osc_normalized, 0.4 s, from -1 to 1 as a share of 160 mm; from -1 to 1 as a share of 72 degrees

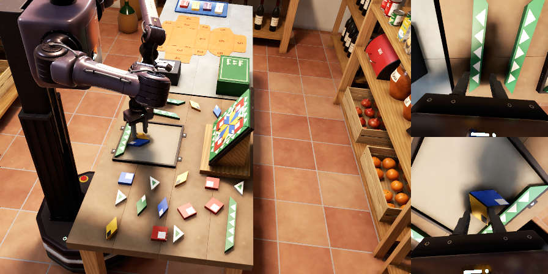R 281 -39 35, 0 0 -100, -77 -64 0, 40. L 293 222 44, 0 0 -100, -20 -98 0, 43. Base. Camera 475 -1185 1073, 5 74 -67, 100 0 7

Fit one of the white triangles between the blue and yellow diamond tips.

[0.023, -0.386, 0.122, 0.001, 0.001, -0.102, 0.27, 0.000, 0.000, 0.000, 0.000, 0.000, 0.000, 0.22, 0.000, 0.000, 0.000]
